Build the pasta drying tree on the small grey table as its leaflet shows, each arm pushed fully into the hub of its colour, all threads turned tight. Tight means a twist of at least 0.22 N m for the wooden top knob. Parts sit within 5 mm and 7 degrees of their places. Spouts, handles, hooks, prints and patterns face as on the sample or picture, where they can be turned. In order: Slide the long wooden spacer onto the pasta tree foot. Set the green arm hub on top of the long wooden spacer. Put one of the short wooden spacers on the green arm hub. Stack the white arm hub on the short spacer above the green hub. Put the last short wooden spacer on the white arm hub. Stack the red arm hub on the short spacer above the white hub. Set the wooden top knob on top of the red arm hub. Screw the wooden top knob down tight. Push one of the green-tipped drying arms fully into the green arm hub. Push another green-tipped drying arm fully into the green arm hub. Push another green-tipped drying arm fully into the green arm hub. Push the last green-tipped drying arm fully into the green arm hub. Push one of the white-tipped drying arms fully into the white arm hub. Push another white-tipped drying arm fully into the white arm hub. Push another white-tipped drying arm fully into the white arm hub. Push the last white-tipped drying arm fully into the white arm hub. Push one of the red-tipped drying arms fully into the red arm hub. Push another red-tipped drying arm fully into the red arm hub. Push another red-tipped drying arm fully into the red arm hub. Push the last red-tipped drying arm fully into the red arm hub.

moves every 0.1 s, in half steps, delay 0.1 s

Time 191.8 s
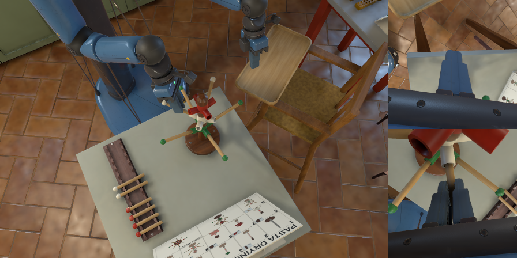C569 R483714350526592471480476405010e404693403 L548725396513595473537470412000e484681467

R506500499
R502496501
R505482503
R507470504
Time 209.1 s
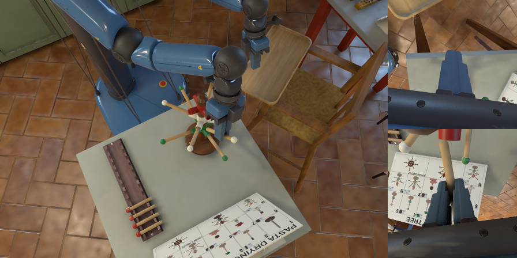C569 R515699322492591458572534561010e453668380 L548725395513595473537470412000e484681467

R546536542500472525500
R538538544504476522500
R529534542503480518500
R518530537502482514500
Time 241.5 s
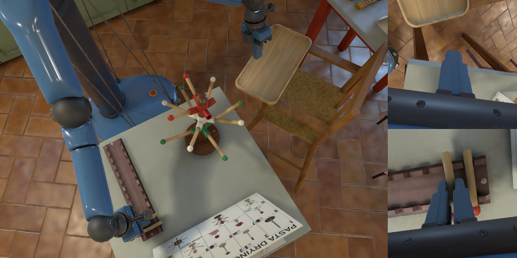C569 R452758271531594514548497412010e413680336 L551725406519595477556470423000e472681461

R518438529480478495500
R521440532478472495500
R521444534476472496500
R523446531476472496500
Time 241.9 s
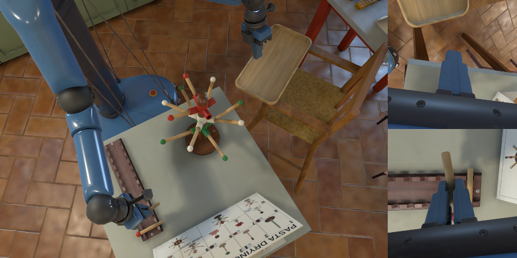C569 R456744277532595504563482425010e411687350 L551725406519595477556470423000e472681461

R523448533477472498500
R525448533477472498500
R523450533477472498500
R523450533475470500500
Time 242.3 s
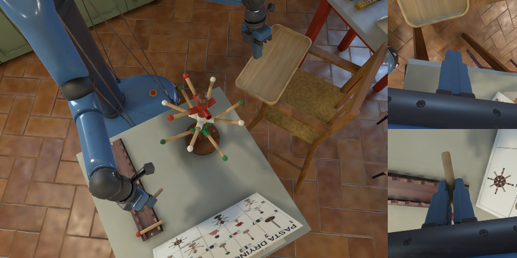C569 R461733284534594493577468444010e409690360 L551725406519595477556470423000e472681461

R523450535475472500500
R523448535475472500500
R525448533476472502500
R527448532476474504500
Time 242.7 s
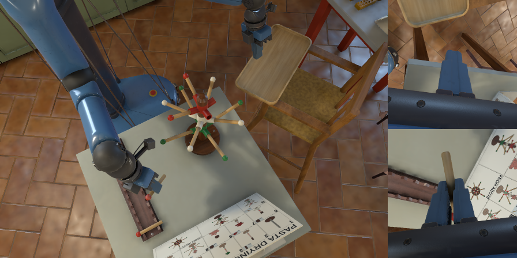C569 R466721292535592483587461469010e408692368 L551725406519595477556470423000e472681461

R525448535474474505500
R527446534474474505500
R527446532475474506500
R526446530475474506500
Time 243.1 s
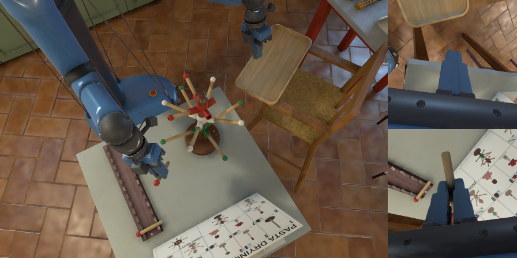C569 R472709299536589472592461495010e408693372 L551725406519595477556470423000e472681461

R528446530475474506500
R530446529475476508500
R530448529474476511500
R528448530474476511500
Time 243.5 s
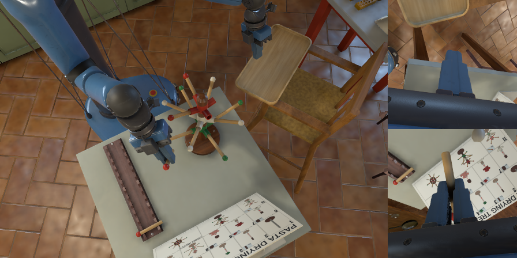C569 R479697306536585461593469520010e410693374 L551725406519595477556470423000e472681461

R528448530474476511500
R527450532474476513500
R526454537475478515500
R524456539475478515500
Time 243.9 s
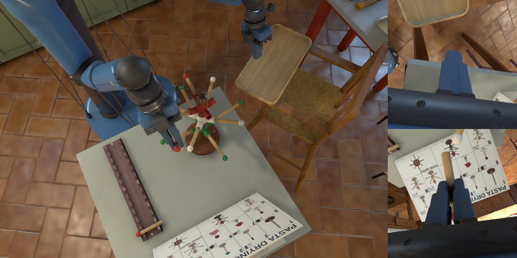C569 R486685314536579450589487544010e413692374 L551725406519595477556470423000e472681461

R524460544475478515500
R521464550475478515500
R519468557475478517500
R516472564475478517500
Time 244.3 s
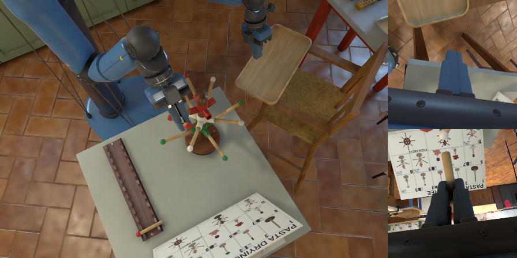C569 R490678324536574442582505557010e416692377 L551725406519595477556470423000e472681461

R516478570475480517500
R515484573476480519500
R515492575476480521500
R516498572476480521500
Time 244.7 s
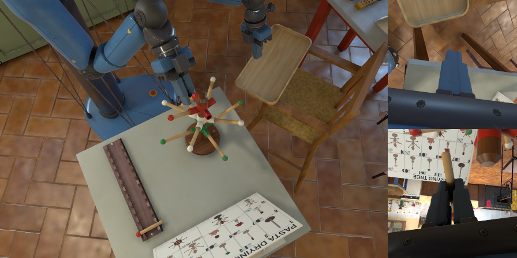C569 R493675340535567434570528566010e417692382 L551725406519595477556470423000e472681461

R521504567477480522500
R526510561479482524500
R534514551482482525500
R540520541482482525500
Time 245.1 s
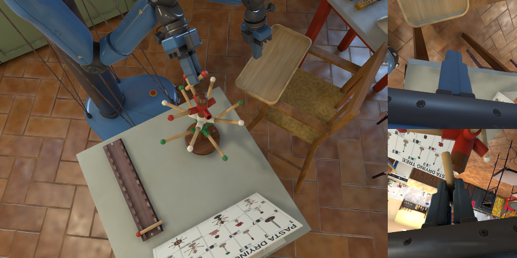C569 R499676354533562429553550568010e419692386 L551725406519595477556470423000e472681461

R545524530482484527500
R549528521483484529500
R554530511483484529500
R556532502485484529500
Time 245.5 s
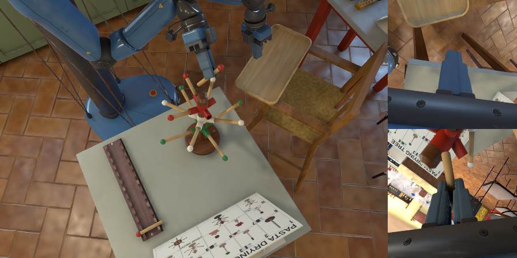C569 R510683359529558424531569565010e426690389 L551725406519595477556470423000e472681461

R552534495487486528500
R549534490488488526500
R540532488489490523500
R528528487492490518500
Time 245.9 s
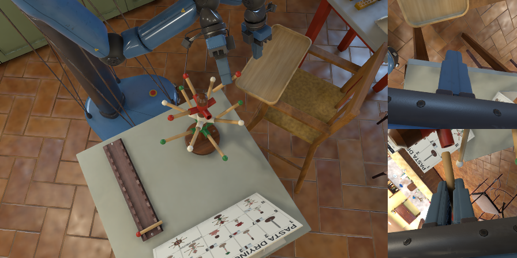C569 R521690357524556421510580560010e434687389 L551725406519595477556470423000e472681461

R511520487495494512500
R497512488497498505500
R494504493500498502500
hold
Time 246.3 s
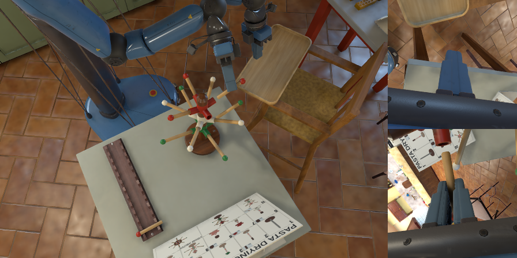C569 R522693354523556420503581558010e434687389 L551725406519595476556470423000e472681461

hold
hold
R498502499500500500495
R493502496498500500495
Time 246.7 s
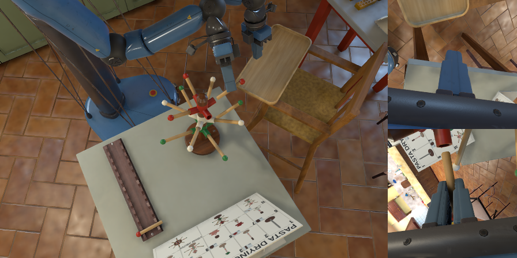C569 R522694354523556420503581558010e433687389 L551725406519595476556470423000e472681461

R486504495498500500495
R482506492
R481506490
R483506492
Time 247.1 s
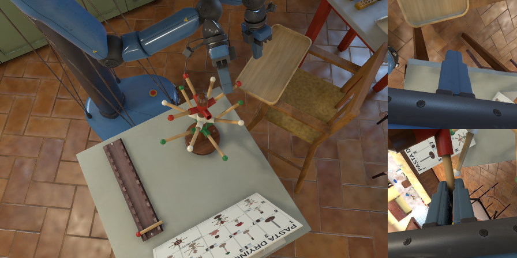C569 R519695353524555420503582558010e430689388 L551725406519595476556470423000e472681461

R481508490
R478508487
R476510486
R476510488
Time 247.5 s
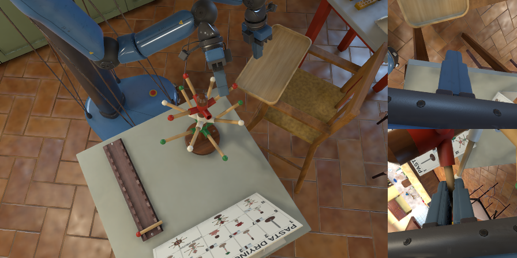C569 R515696351524555420503582557010e426690387 L551725407519595476556470423000e472681461

R478508487
R476510486
R476512486
hold
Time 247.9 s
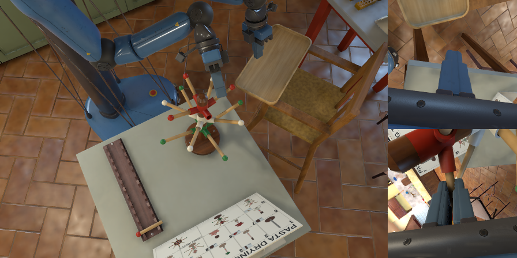C569 R515696351526554420503582557010e424691386 L552726407519595476557470423000e472681461

hold
R487506491503506503510
R497502497
R499502496
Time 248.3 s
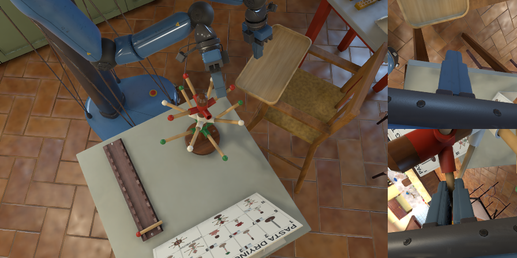C569 R515696351524555420503582557011e426690387 L551725406519595476556470423000e472681461

R497500497
R499498502
R500496506500500500500
R493492514
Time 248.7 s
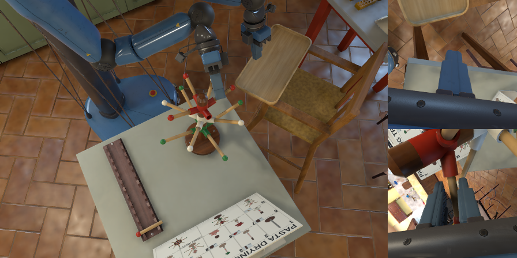C569 R514696351523556420503582558020e426690387 L550725406519595477556470423000e472681461

R487484520
R484470517500500502500
R486454510500498502500
R496438493503496503500
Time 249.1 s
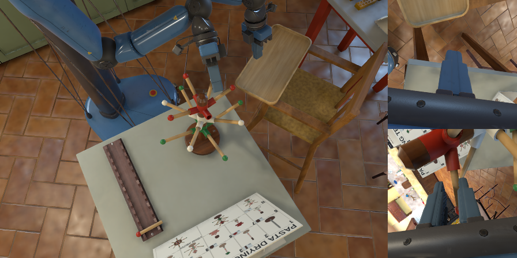C569 R511690354523556420502581558020e426690388 L551725406519595476556470423000e472681461

R502428475504494507500
R501434456506494509500
R494448446508494508500
R481470435508494508500
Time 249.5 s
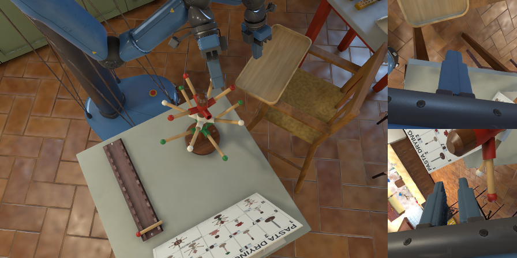C569 R511676346524561425495578562020e433687385 L551725406519595476556470423000e472681461

R468490424511494510500
R456512416513494511500
R450528416515494511500
R449542420517496510500
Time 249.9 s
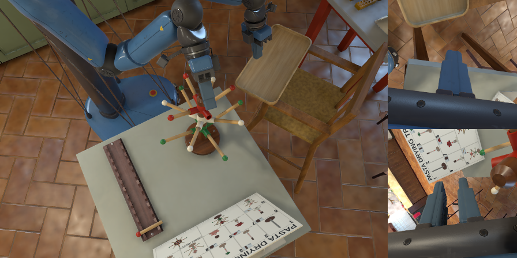C569 R502678328522570432486571569020e430689378 L551725406519595476556470423000e472681461

R450552426517496510500
R451560430517494510500
R450566434518494512500
R451570436519494512500
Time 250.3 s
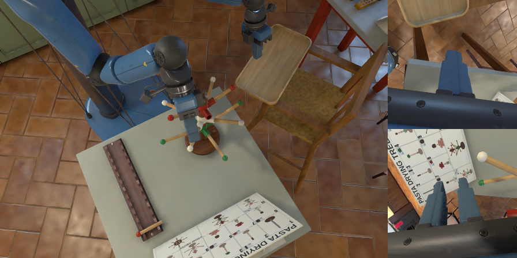C569 R491691312518581444477559577020e422690372 L551725406519595476556470423000e472681461

R454570440519494510500
R454572442519496510500
R454574442519496510500
R454574442519494510500
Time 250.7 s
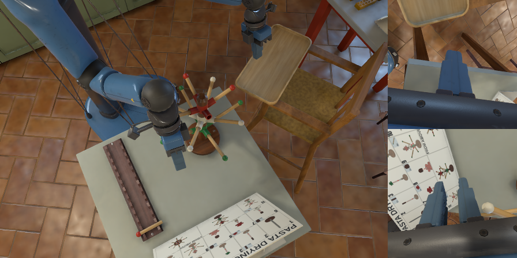C569 R481707299514589458470545584020e418691368 L551725406519595476556470423000e472681461

R454572440519494510500
R454572440521494509500
R454570442521494509500
R454570442519494510500
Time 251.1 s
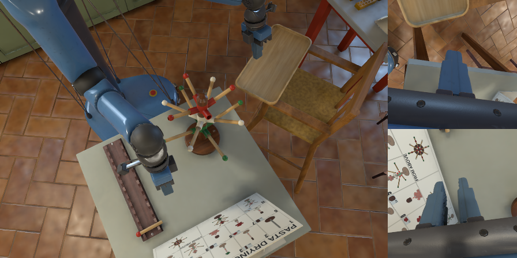C569 R471724286509596473463528589020e417689361 L551725406519595476556470423000e472681461

R454570440518494508500
R454572442518494508500
R456572443518494508500
R459570446518496508500
